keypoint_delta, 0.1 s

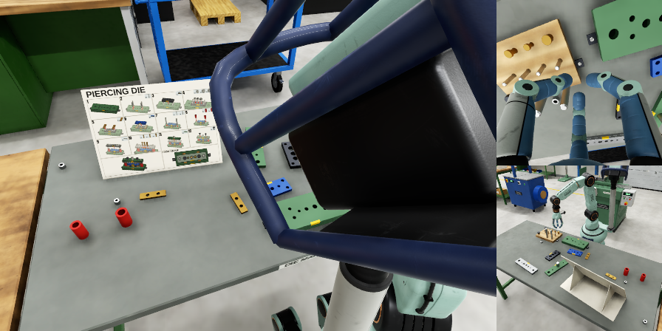R 372 602 590, -1 100 0, -88 -1 47, 22, tips 0 -19 146, 17 9 146, -16 9 146. Base. Camera 759, 2 73 69, 100 -3 0

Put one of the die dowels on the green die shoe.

R530517508494500499510500507t500500500i500500500m500500500
